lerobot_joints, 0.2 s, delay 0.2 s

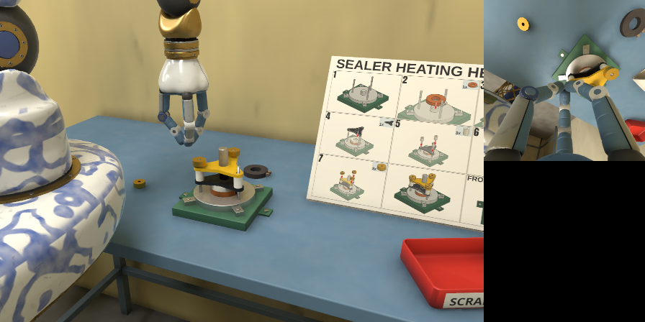R joints 15 16 0 136 0 28 67, 358 -83 139, 0 0 -100, 13 -99 0, 2, tips 0 -9 146, 9 4 146, -7 5 145. Torso joints 585. Base. Camera -280 -458 404, 85 35 -39, 38 -92 0
{"j1.pos": 15.0, "j2.pos": 15.8, "j3.pos": -0.4, "j4.pos": 136.4, "j5.pos": -0.1, "j6.pos": 27.9, "j7.pos": 67.4, "grip.pos": 1, "thumb_x.pos": 0.0, "thumb_y.pos": -9.2, "thumb_z.pos": 145.9, "index_x.pos": 8.8, "index_y.pos": 4.1, "index_z.pos": 145.6, "middle_x.pos": -6.6, "middle_y.pos": 4.9, "middle_z.pos": 145.4, "t1.pos": 584.7, "forward.pos": 0.0, "left.pos": 0.0, "turn_left.pos": 0.0}

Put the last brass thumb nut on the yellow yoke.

{"j1.pos": 16.4, "j2.pos": 20.4, "j3.pos": 9.1, "j4.pos": 137.2, "j5.pos": -8.0, "j6.pos": 23.2, "j7.pos": 39.9, "grip.pos": 19, "thumb_x.pos": 0.0, "thumb_y.pos": -21.3, "thumb_z.pos": 147.0, "index_x.pos": 18.8, "index_y.pos": 10.4, "index_z.pos": 146.8, "middle_x.pos": -18.9, "middle_y.pos": 10.8, "middle_z.pos": 147.0, "t1.pos": 584.8, "forward.pos": 0.1, "left.pos": 0.2, "turn_left.pos": 0.0}
